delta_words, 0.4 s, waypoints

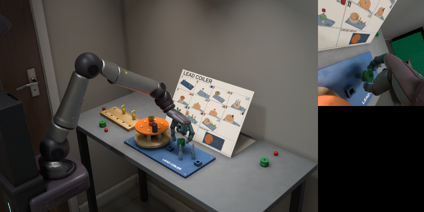R 56 855 1414, -9 95 -30, 95 0 -30, 43, tips 15 18 124, 24 76 126, 6 77 125, -10 42 59, -22 40 53. Base. Camera 1733, -2 44 90, 100 5 0

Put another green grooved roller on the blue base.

R left 3 up 28 away 2 tipaway 1 open 3t500497500i500503500m500503500r500497505l501500506 B500500500
